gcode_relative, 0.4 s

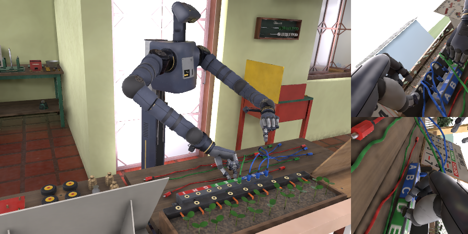R 582 -388 35, 61 -29 -74, 51 86 8, 3, tips 15 33 124, 16 60 125, 7 43 74, -10 40 66, -21 39 59. L 643 -189 156, 30 -57 -77, -18 76 -63, 15, tips 15 -26 124, 15 -68 125, 7 -44 74, -10 -40 66, -22 -39 60. Base. Camera 919 -1349 611, -51 80 -32, 83 55 4

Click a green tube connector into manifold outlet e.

T1 G91 G1 X3.0 Y0.4 Z-18.0 A-0.5 B0.2 C-0.3 S3.9
T2 G91 G1 X0.0 Y0.0 Z0.0 A0.0 B0.0 C0.0 S15.5
